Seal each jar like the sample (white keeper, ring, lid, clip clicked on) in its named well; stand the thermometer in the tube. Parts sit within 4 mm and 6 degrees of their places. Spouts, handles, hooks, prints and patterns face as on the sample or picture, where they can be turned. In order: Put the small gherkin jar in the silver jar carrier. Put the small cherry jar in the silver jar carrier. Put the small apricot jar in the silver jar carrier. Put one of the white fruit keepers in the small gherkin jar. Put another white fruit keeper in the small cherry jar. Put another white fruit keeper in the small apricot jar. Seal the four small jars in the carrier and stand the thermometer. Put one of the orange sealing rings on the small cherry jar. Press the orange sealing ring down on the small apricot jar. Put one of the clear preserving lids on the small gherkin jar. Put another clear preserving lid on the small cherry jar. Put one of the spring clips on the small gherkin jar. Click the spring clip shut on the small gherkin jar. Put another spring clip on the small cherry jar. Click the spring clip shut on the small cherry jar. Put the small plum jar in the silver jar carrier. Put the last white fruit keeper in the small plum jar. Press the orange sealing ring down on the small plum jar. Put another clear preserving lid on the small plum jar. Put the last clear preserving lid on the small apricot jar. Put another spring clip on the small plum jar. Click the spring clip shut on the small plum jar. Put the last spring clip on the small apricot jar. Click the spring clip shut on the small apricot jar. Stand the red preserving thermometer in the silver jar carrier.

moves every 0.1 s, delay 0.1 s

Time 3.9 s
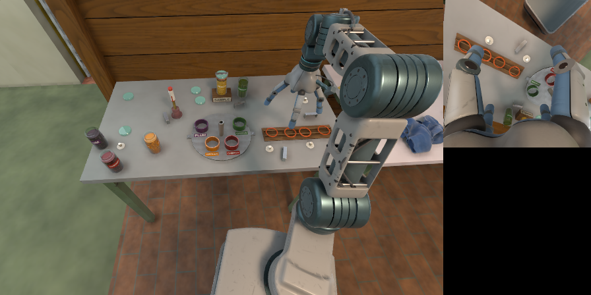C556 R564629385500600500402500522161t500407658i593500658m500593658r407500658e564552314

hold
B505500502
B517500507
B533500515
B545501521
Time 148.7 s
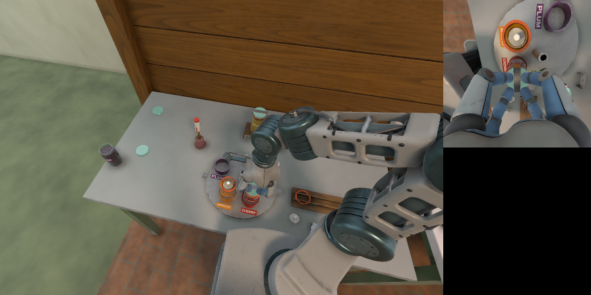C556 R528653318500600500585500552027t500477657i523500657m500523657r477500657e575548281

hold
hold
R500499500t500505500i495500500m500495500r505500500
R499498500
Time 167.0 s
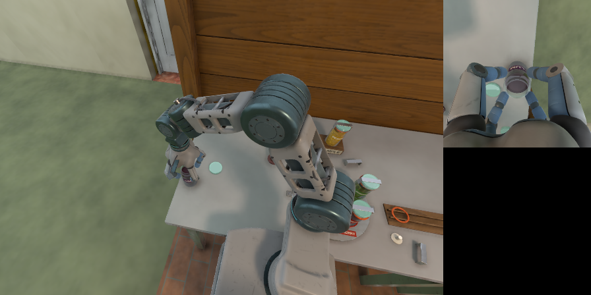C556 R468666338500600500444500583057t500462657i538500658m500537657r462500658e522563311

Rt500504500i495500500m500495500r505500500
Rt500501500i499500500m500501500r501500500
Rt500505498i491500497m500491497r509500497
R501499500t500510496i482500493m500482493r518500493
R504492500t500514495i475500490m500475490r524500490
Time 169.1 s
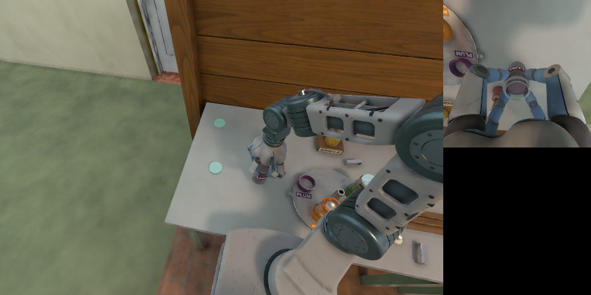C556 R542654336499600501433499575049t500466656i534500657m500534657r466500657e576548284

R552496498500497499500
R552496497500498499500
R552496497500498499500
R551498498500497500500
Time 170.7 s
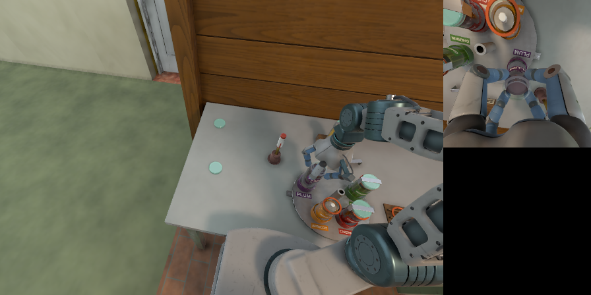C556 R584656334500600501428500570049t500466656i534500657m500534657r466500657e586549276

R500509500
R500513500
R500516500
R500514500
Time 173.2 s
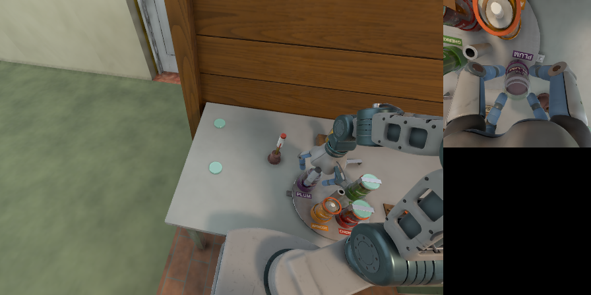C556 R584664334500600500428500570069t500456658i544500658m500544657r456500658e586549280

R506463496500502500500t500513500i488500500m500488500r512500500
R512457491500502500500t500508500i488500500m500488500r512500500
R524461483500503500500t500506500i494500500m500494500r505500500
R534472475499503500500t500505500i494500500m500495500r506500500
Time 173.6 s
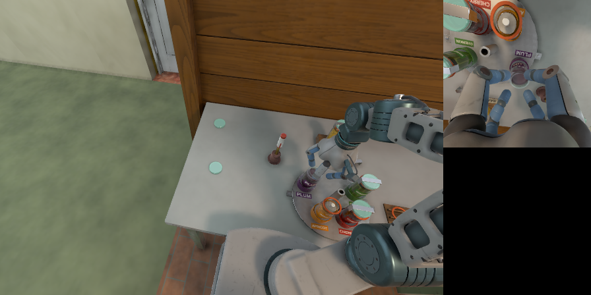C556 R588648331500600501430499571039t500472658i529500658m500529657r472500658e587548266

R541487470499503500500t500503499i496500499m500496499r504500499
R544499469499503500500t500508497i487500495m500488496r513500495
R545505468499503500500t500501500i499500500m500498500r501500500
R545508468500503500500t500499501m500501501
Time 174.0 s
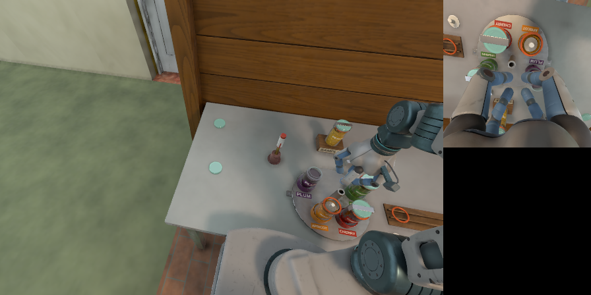C556 R605644319500600500433499575024t500478656i520500656m500521656r480500655e588548255

R544509467500503499500
R544509467500503499500
R544509468500503499500
R544509468500503499500e514501495
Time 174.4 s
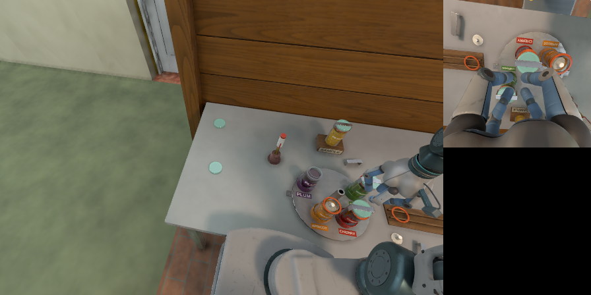C556 R624648305500600501437499577029t500476658i524500657m500524657r476500657e591548252

R543511469499503499500e518502497
R542516469500503500500e520504500
R539525472500503500500
R534533476500503499500
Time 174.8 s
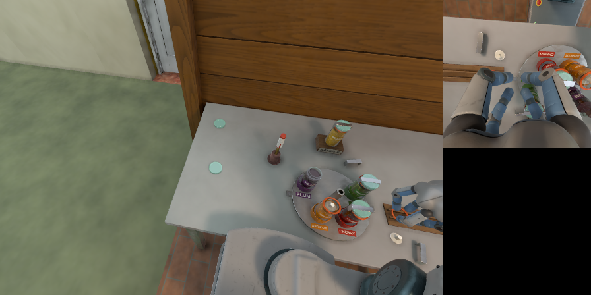C556 R643654292499600501440499580029t500476658i524500657m500524657r476500657e600550252

R525541482500503499500
R516545489500503499500
R508540495
R502530498500502499500
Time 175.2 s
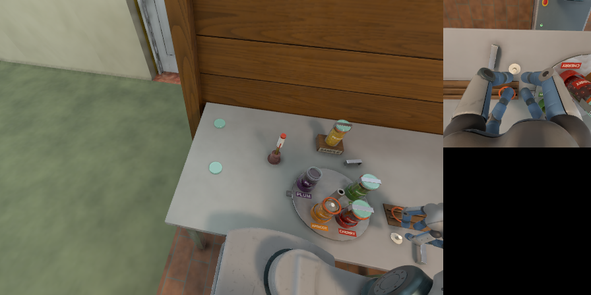C556 R652671285499600500443499582029t500476658i524500657m500524657r476500657e612555257

R499516500
hold
R500500501
hold
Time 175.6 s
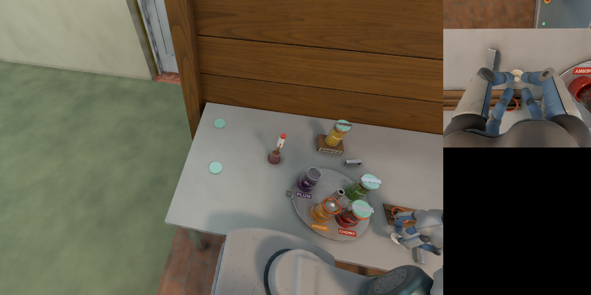C556 R653677285500600501444499583029t500476658i524500657m500524657r476500657e615556259

R500501501t500505500i495500500m500496500r505500500
R500506501
R500511500t500505500i495500500m500496500r505500500
R501513500t500505500i495500500m500496500r505500500
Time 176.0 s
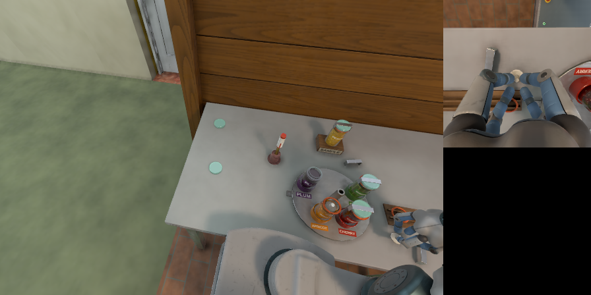C556 R653680285500600501444499583021t500481658i520500658m500521657r480500657e616558260

R500512500t500505500i495500500m500496500r505500500
R500507501t500505500i495500500m500496500r505500500
Rt500506500i495500500m500495500r505500500
Rt500506500i495500500m500495500r505500500
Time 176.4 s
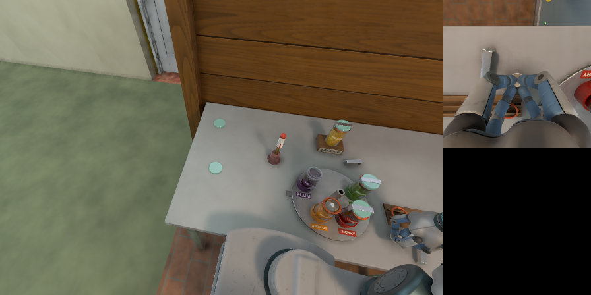C556 R653683285500600501444499583011t500487658i515500658m500516657r486500658e618559262

Rt500500499i500500499r501500500
Rt500503498i495500498m500497499r504500498
R500499500t500508496i489500494m500491495r510500494
R500490500t500511495i484500492m500486492r515500492
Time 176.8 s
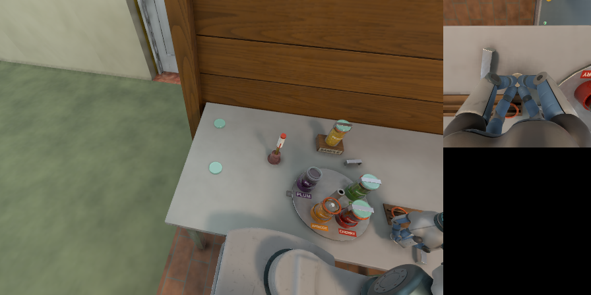C556 R653683285500600501444499583008t500488658i513500658m500514658r487500658e618559261

R500478500t500511494i484500491m500486491r516500491
R499464501m500486492
R497454502
R491450506
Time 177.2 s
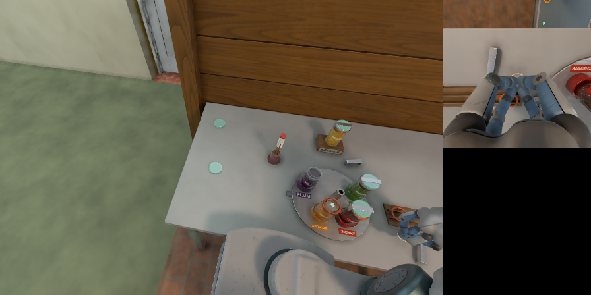C556 R652669286500600501444500583006t500489657i513500657m500513657r488500657e609553256

R484451511
R475458519
R467467524e474494491
R461478529e479496495
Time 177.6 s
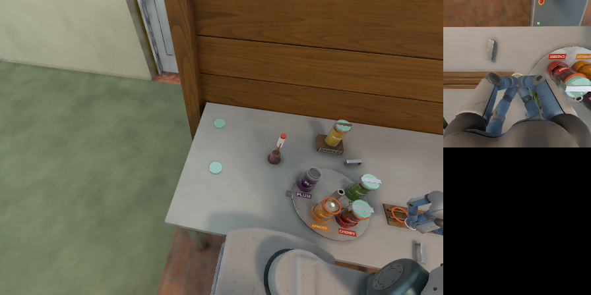C556 R645652291501600501444500583006t500489657i513500657m500513657r488500657e599549252

R457486531e484497499
R455492533
R455494532
R456494531
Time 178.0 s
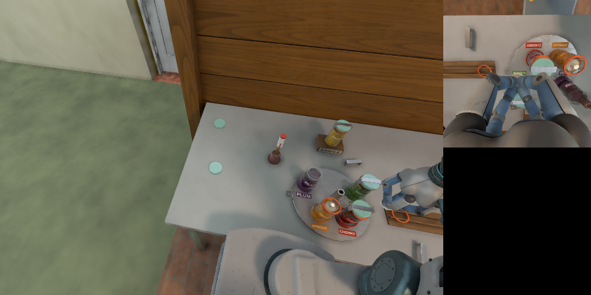C556 R624646306501600500444500583006t500489657i513500657m500513657r488500657e590548251

R456494532
R456493532
R456494532
R456495532
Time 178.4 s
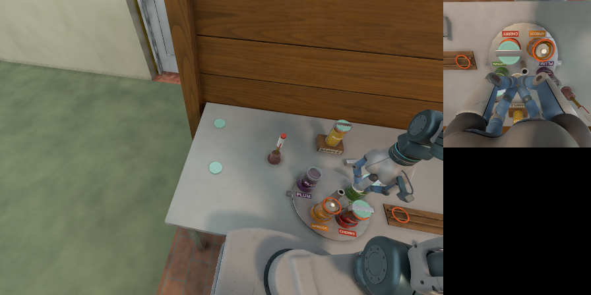C556 R607644317500600500444500583006t500489657i513500657m500513657r488500657e588548254

R456498532
R458506531
R463514527
R475520518
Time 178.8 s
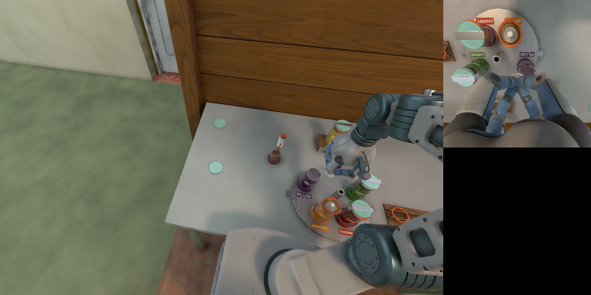C556 R587646332500600500444500583006t500489657i513500657m500513657r488500657e587548268

R487521509
R496514502
hold
hold
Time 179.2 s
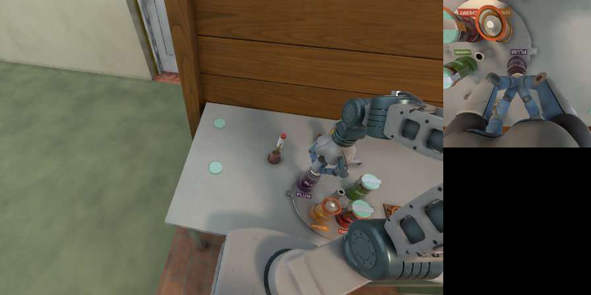C556 R584652334500600500444500583006t500489657i513500657m500513657r488500657e586548273

R500500500
hold
R501503500
R502506500
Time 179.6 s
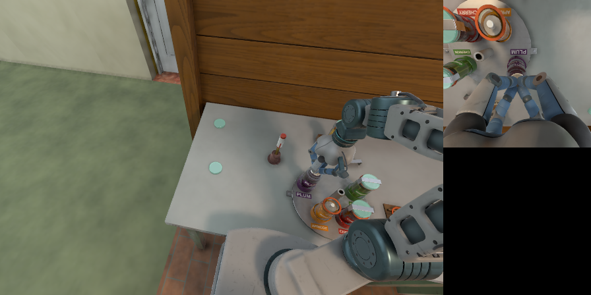C556 R584652334500600501444499583006t500489657i513500657m500513657r488500657e586548273

R501509500
R500510500
R500509500
R500508500
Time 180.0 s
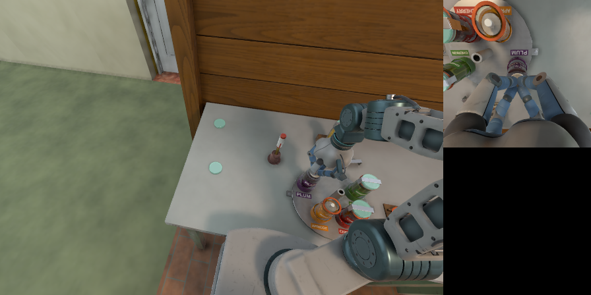C556 R584656334500600500444500583006t500489657i513500657m500513657r488500657e586548275

R500505500
hold
R500500500
hold
Rt500507497i488500494m500489495r512500494
Rt500502499i496500498m500496498r504500498
R500499500t500499500i501500500m500501500r499500500
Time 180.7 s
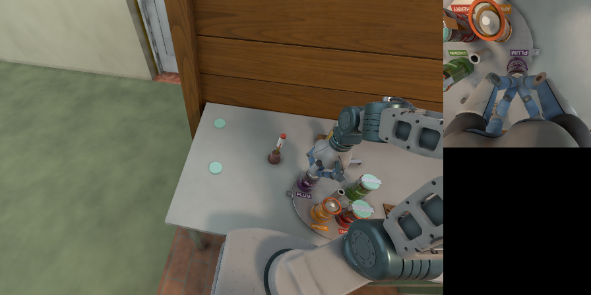C556 R584658334500600501444499583007t500488658i513500657m500514657r487500657e586548277

R500497500t500497500i503500500m500503500r497500500
R501494500t500495500i505500500m500505500r495500500
R505488498t500485499i517500499m500517500r483500499
R512482495500501500500t500478499i526500499m500527500r474500499
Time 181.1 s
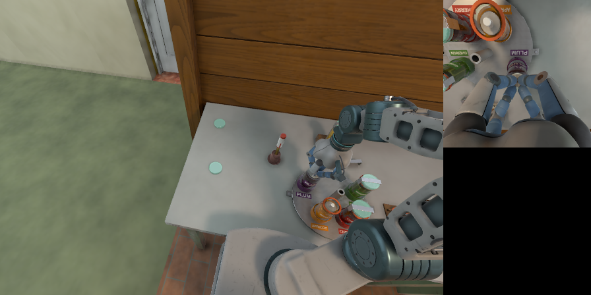C556 R585656334500600501444499583015t500484658i517500658m500518657r483500658e586548274

R527482490500506500500t500476500i525500500m500524500r475500500
R542487484499510500500t500483500
R551493480499512500500
R553497479500512500500
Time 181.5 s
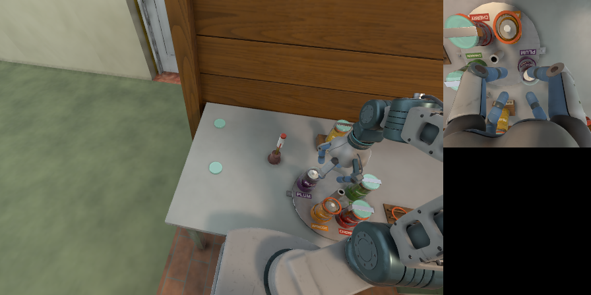C556 R598649329500600500453500588067t500458657i543500658m500543658r457500658e588548267

R552499480500513499500e512502490
R552500480500513499500
R553500479500513499500
R553501479500513500500
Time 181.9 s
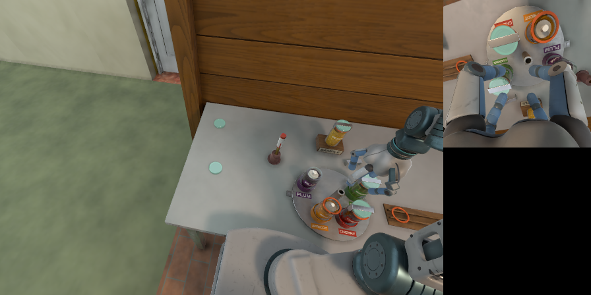C556 R620649321500600500470500595070t500456657i544500658m500544657r456500658e594548264

R553501480500512500500
R553501479500512499500
R552505480500513499500
R549511481500513499500
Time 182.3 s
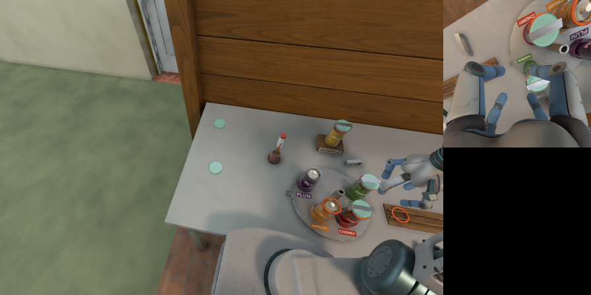C556 R643649312499600500488500599070t500456657i544500658m500544657r456500658e602551265

R544524483500513499500
R536536486500513499500
R524546491500512499500
R513549496500511499500
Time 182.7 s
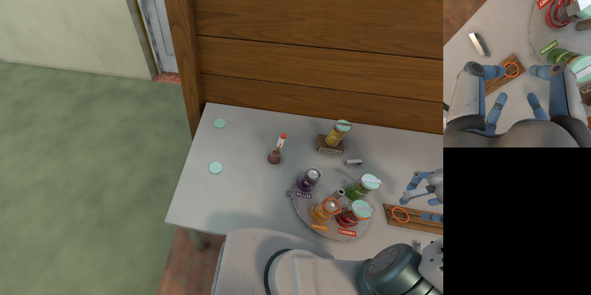C556 R661661305499600500507500600070t500456657i544500658m500544657r456500658e615556269

R504543499500509499500
R500532500500506499500
R499517501500503499500
hold
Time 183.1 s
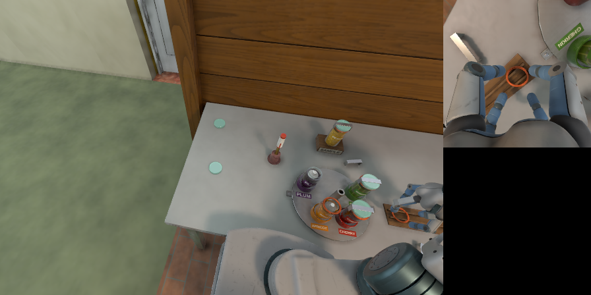C556 R663676304500600500518500598070t500456657i544500658m500544657r456500658e621561274

hold
hold
R499500500
hold
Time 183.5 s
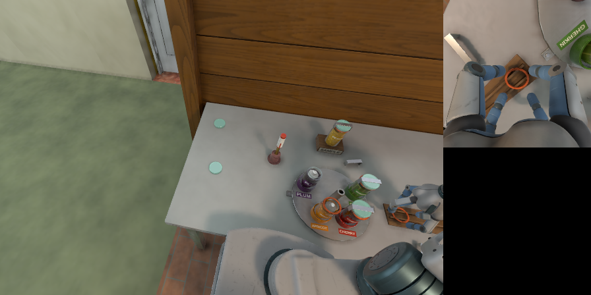C556 R663678304500600500519500598070t500456657i544500658m500544657r456500658e621561274

R500503500
R501509500500501500500
R501514500e507508501
R500516500
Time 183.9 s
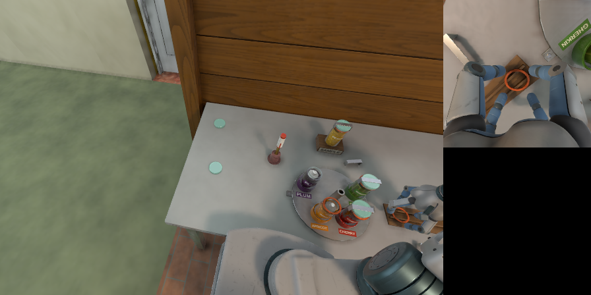C556 R663681304500600500519500598070t500456657i544500658m500544657r456500658e623563275

R500512499
hold
hold
hold
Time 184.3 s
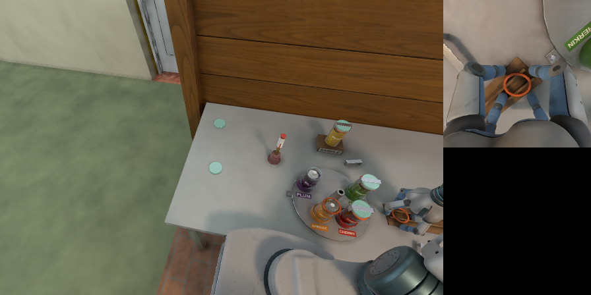C556 R663684304500600500520500598070t500456657i544500658m500544657r456500658e624565276

hold
Rt500510500i495500500m500490500r505500500
hold
Rt500504500i495500500m500495500r505500500
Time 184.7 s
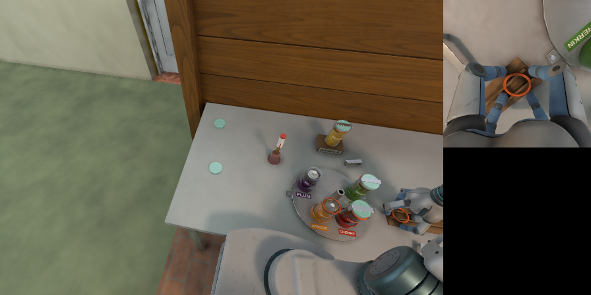C556 R663684304500600500520500598056t500463657i541500658m500538658r459500658e624565276

Rt500502500i495500500m500496500r505500500
Ri495500500r505500500
Rt500501500i498500500r501500500
Rt500501500i499500499m500498499r501500499
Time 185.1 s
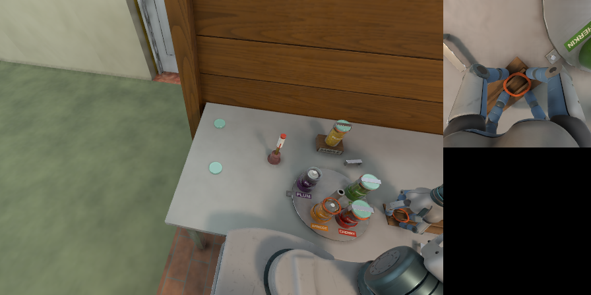C556 R663684304500600500520500598051t500465657i537500658m500535658r464500658e624565276

Rt500501500i499500499
hold
Rm500499500r501500500
hold
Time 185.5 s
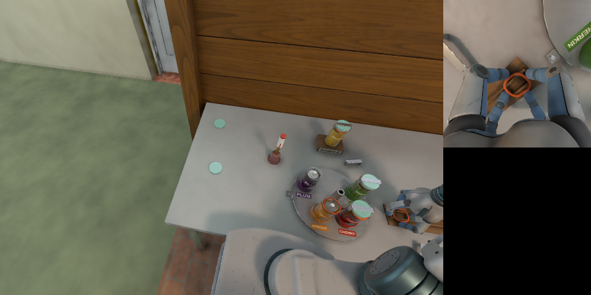C556 R663684304500600500520500598049t500465657i536500657m500534657r464500657e624565276

hold
hold
hold
R499490500
R499478500500499500500m500501500
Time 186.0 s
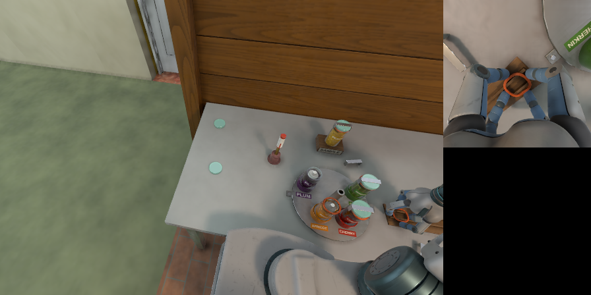C556 R663684304500600500520500598049t500466657i536500657m500533657r464500657e624564275

R500464500500495500500t500499500i500500501m500502500
R499455501500491500500
R494450503500489500500t500499500
R485450506500489500500
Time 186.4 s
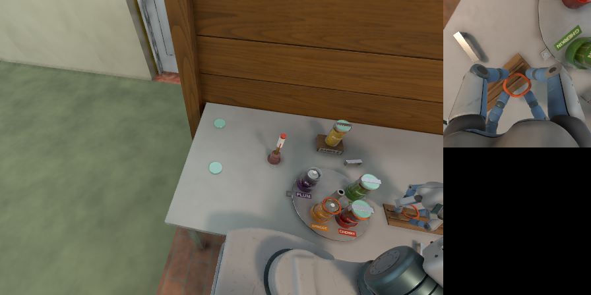C556 R662668304501600500511500599052t500465657i536500658m500535657r464500657e615557269

R474457510499489501500
R464466514499488501500
R456479517500488501500
R452489519500489500500
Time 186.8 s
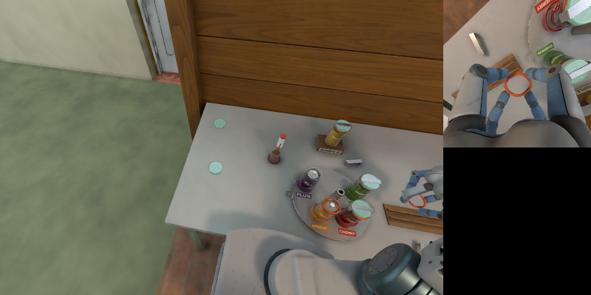C556 R650651309501600500494500600052t500464657i536500658m500536657r464500657e603551265

R450496519500489500500
R449499520499488501500
R449500520499488501500
R449501520500489501500e488499500
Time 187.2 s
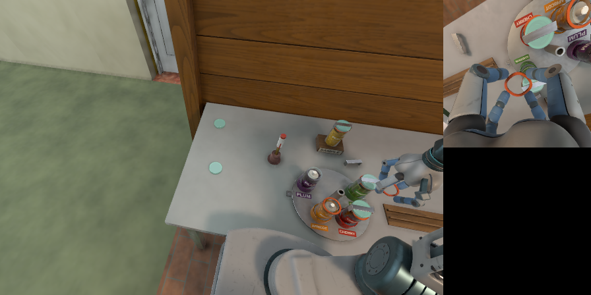C556 R629649317501600500477500597053t500464657i536500658m500536657r464500657e594548264

R449501520500489501500e490500500
R450500519500489501500e491499504
R450500520500488501500
R450502520500488501500
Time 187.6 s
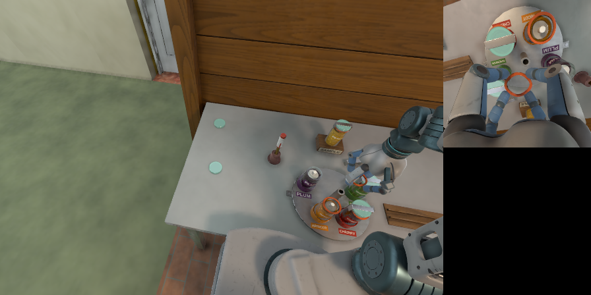C556 R610649324501600500464500593053t500464657i536500658m500536657r464500657e590548265

R452505519500489501500
R455508517500490501500
R466513513500492500500
R479515508501494500500
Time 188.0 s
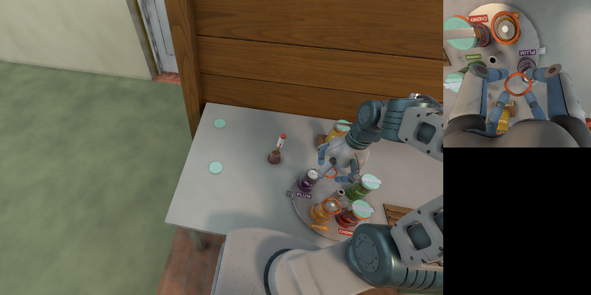C556 R588652333500600500447500585053t500464657i536500658m500536657r464500657e586548273

R491511503
hold
hold
hold
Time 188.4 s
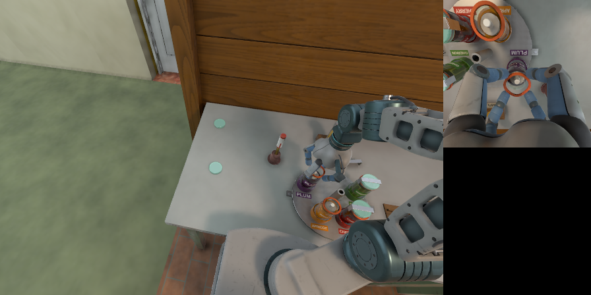C556 R584656334500600500444500583053t500464657i536500658m500536657r464500657e586548275

hold
R501503500
R502507500
R501509500
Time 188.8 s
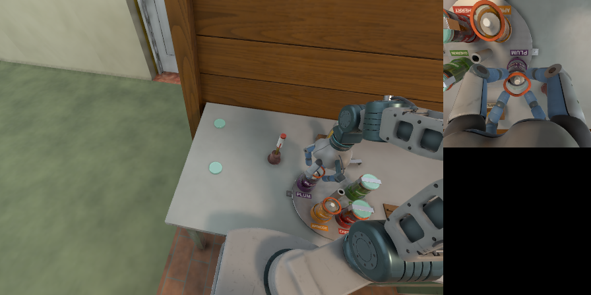C556 R584657334500600500444500583053t500464657i536500658m500536657r464500657e586548276

R500509500
R500509500
R500508500
R500505500
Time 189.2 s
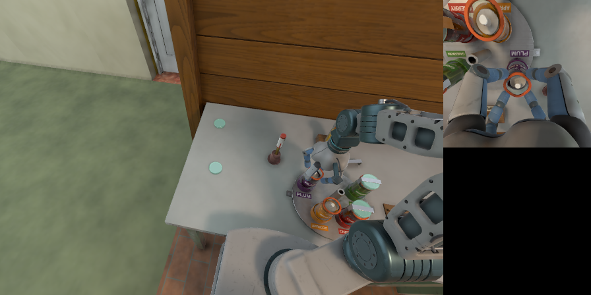C556 R584661334500600500444500583053t500464657i536500658m500536657r464500657e586549279

hold
hold
Rt500494500i506500499m500507500r493500500
Rt500493500m500508500
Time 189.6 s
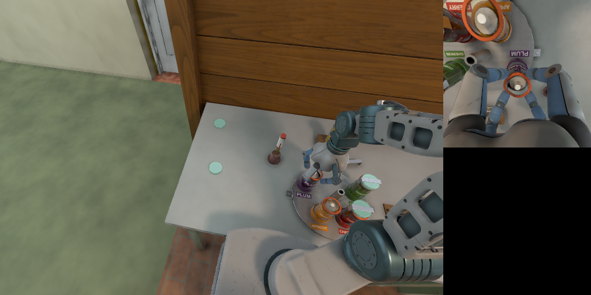C556 R584661334500600501444500583053t500464657i536500658m500536657r464500657e586549279

Ri505500500
Rm500502500
hold
hold
R499489500t500496500i504500500m500503500r496500500
